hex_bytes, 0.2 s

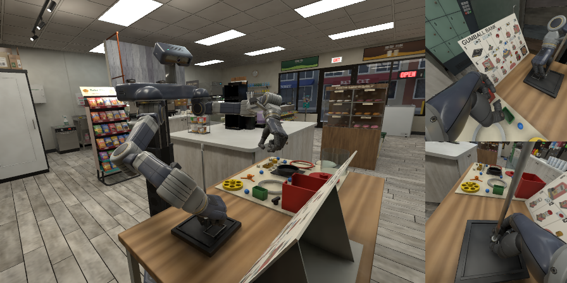R -33 371 538, -20 90 38, 89 0 46, 8, tips 14 34 125, 24 56 126, 6 57 125, -10 40 65, -21 39 59. L 193 210 716, -40 91 -12, -34 -3 94, 13, tips 17 -27 106, 18 -67 107, 6 -44 74, -10 -40 66, -21 -39 60. Base. Camera 1314, -1 22 98, 100 4 0

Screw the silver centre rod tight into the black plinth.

8017E880863F7E7BAEFFF8088217F17F37F47F18007EC7EF80080080080C8017ED800800800800800800DC9800800800800800800800800800800800800800800800800800800
